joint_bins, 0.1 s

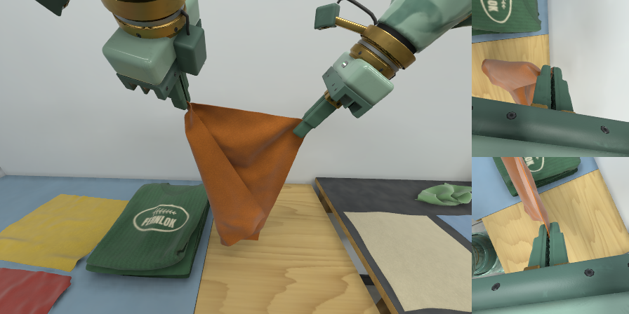R joints 156 39 -116 99 -62 73 -49, 494 -97 1213, 25 50 -83, 96 -22 16, 2. L joints 156 27 -96 105 137 -113 9, 475 107 1265, 66 11 -74, 74 -26 62, 2. Torso joints 255. Base. Head 3 29. Camera 192 5 1317, 88 5 -48, 5 -100 0

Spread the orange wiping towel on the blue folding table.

130 126 132 132 113 134 133 0 126 129 130 130 127 126 136 0 129 128 128 128 128 128
